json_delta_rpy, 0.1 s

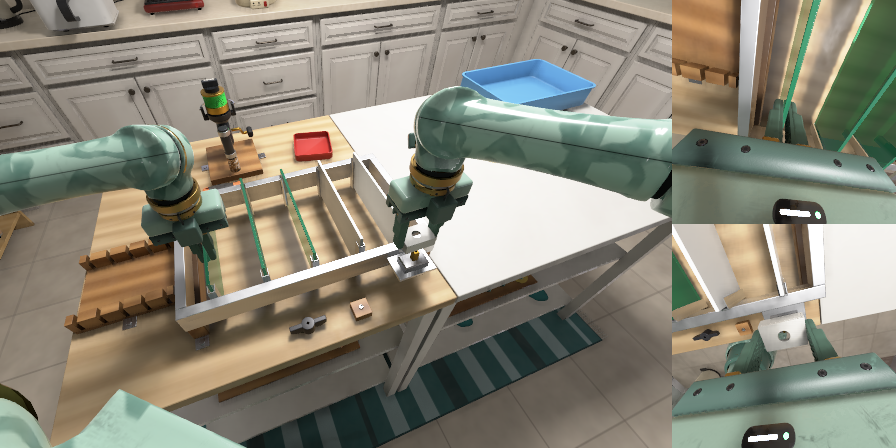R 492 -9 141, 1 1 -100, 64 -77 0, 55. L 363 336 104, 1 0 -100, 64 -77 0, 5. Base. Camera 132 5 542, 63 23 -74, 33 -94 -1

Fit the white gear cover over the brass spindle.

{"right": {"grip": 0.41}, "left": {"position": {"x": 0.1, "y": -0.4, "z": -0.9}, "rotation": {"roll": 0.1, "pitch": 0.1, "yaw": 0.0}, "grip": 0.25}}
